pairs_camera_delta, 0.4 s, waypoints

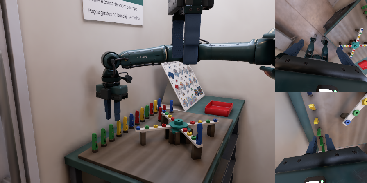R -92 94 807, 1 97 23, 86 10 -49, 28. L 82 -68 392, 1 97 23, 1 -23 97, 110. Base. Camera 387, -1 -97 -23

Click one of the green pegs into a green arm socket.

R: position x=-7 y=+7 z=+5 rotation rx=+0.2 ry=+0.8 rz=+0.6 | L: position x=+1 y=+0 z=+0 | base forward=+0 left=+0 turn_left=+0.0
